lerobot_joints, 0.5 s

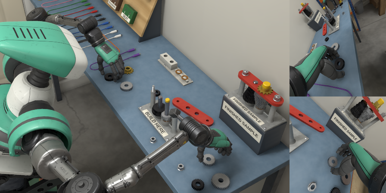R joints -26 108 67 91 101 -64 0, 652 -372 40, 2 0 -100, 95 32 2, 58, tips 15 10 125, 21 83 126, 4 83 126, -12 83 122, -27 86 109. L joints 109 80 -58 139 103 -68 7, 443 144 16, 2 -3 -100, -58 81 -4, 56, tips 15 -11 124, 21 -82 126, 4 -82 125, -12 -83 122, -27 -85 109. Torso joints 28. Base. Camera 206 -1052 1001, 23 70 -67, 95 -31 1
{"right_j1.pos": -25.7, "right_j2.pos": 107.7, "right_j3.pos": 67.2, "right_j4.pos": 91.3, "right_j5.pos": 101.1, "right_j6.pos": -63.7, "right_j7.pos": -0.5, "right_grip.pos": 60, "right_thumb_x.pos": 15.0, "right_thumb_y.pos": 10.3, "right_thumb_z.pos": 124.6, "right_index_x.pos": 20.9, "right_index_y.pos": 83.2, "right_index_z.pos": 125.8, "right_middle_x.pos": 4.1, "right_middle_y.pos": 83.2, "right_middle_z.pos": 125.6, "right_ring_x.pos": -12.0, "right_ring_y.pos": 83.1, "right_ring_z.pos": 121.6, "right_little_x.pos": -27.5, "right_little_y.pos": 85.8, "right_little_z.pos": 109.5, "left_j1.pos": 109.4, "left_j2.pos": 80.2, "left_j3.pos": -57.8, "left_j4.pos": 139.5, "left_j5.pos": 103.0, "left_j6.pos": -67.6, "left_j7.pos": 7.3, "left_grip.pos": 59, "left_thumb_x.pos": 15.4, "left_thumb_y.pos": -11.0, "left_thumb_z.pos": 124.3, "left_index_x.pos": 21.1, "left_index_y.pos": -82.3, "left_index_z.pos": 125.6, "left_middle_x.pos": 3.6, "left_middle_y.pos": -82.2, "left_middle_z.pos": 125.0, "left_ring_x.pos": -12.3, "left_ring_y.pos": -82.8, "left_ring_z.pos": 121.8, "left_little_x.pos": -27.4, "left_little_y.pos": -84.7, "left_little_z.pos": 109.4, "t1.pos": 28.0, "forward.pos": 0.0, "left.pos": 0.0, "turn_left.pos": 0.0}

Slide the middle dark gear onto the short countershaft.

{"right_j1.pos": -25.7, "right_j2.pos": 107.9, "right_j3.pos": 67.2, "right_j4.pos": 91.2, "right_j5.pos": 101.1, "right_j6.pos": -63.7, "right_j7.pos": -0.5, "right_grip.pos": 60, "right_thumb_x.pos": 15.1, "right_thumb_y.pos": 9.9, "right_thumb_z.pos": 124.6, "right_index_x.pos": 20.9, "right_index_y.pos": 83.4, "right_index_z.pos": 125.8, "right_middle_x.pos": 4.1, "right_middle_y.pos": 83.3, "right_middle_z.pos": 125.6, "right_ring_x.pos": -12.0, "right_ring_y.pos": 82.6, "right_ring_z.pos": 121.6, "right_little_x.pos": -27.4, "right_little_y.pos": 85.8, "right_little_z.pos": 109.5, "left_j1.pos": 109.2, "left_j2.pos": 80.4, "left_j3.pos": -57.9, "left_j4.pos": 139.6, "left_j5.pos": 102.9, "left_j6.pos": -67.4, "left_j7.pos": 7.2, "left_grip.pos": 45, "left_thumb_x.pos": 14.6, "left_thumb_y.pos": -19.9, "left_thumb_z.pos": 124.3, "left_index_x.pos": 21.1, "left_index_y.pos": -74.3, "left_index_z.pos": 125.6, "left_middle_x.pos": 3.6, "left_middle_y.pos": -74.2, "left_middle_z.pos": 125.0, "left_ring_x.pos": -12.3, "left_ring_y.pos": -74.9, "left_ring_z.pos": 121.8, "left_little_x.pos": -27.4, "left_little_y.pos": -77.2, "left_little_z.pos": 109.4, "t1.pos": 27.6, "forward.pos": 0.0, "left.pos": -0.1, "turn_left.pos": 0.0}
